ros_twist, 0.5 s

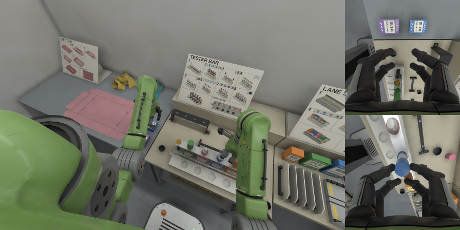R 438 -101 213, 0 0 -100, 96 -27 0, 28, tips 18 -22 146, 18 22 146, -18 11 144, -18 -11 143. L 473 311 196, 0 0 -100, 100 -4 0, 37, tips 19 27 146, 18 -26 146, -18 -26 146, -18 26 147. Base. Camera 100 31 848, 55 24 -80, 40 -92 0

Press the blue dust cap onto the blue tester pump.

right_twist: {linear: {x: -0.002, y: 0.006, z: -0.009}, angular: {x: 0.00, y: 0.00, z: 0.01}}
right_gripper: {position: 0.013}
right_thumb: {thumb_x: 0.000, thumb_y: 0.000, thumb_z: 0.000}
right_index: {index_x: 0.000, index_y: 0.000, index_z: 0.000}
right_middle: {middle_x: 0.000, middle_y: 0.000, middle_z: 0.000}
right_ring: {ring_x: 0.000, ring_y: 0.000, ring_z: 0.000}
left_twist: {linear: {x: 0.001, y: 0.000, z: 0.000}, angular: {x: 0.00, y: 0.00, z: 0.00}}
left_gripper: {position: 0.037}
left_thumb: {thumb_x: 0.000, thumb_y: 0.000, thumb_z: 0.000}
left_index: {index_x: 0.000, index_y: 0.000, index_z: 0.000}
left_middle: {middle_x: 0.000, middle_y: 0.000, middle_z: 0.000}
left_ring: {ring_x: 0.000, ring_y: 0.000, ring_z: 0.000}
cmd_vel: {linear: {x: 0.000, y: 0.000}, angular: {z: 0.000}}
